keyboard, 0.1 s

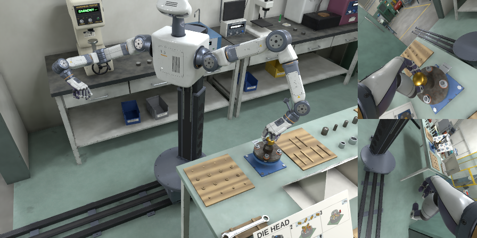R -569 913 1363, -5 97 -25, 98 1 -18, 22, tips 16 21 107, 17 72 108, 7 44 74, -10 40 66, -22 39 60. L 452 944 1044, 0 100 0, 98 0 18, 33, tips 14 -22 124, 24 -71 125, 6 -70 125, -10 -43 56, -22 -42 51. Base. Camera 1906, 0 61 79, 100 1 0

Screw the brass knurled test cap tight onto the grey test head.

L> d1 e1 x15
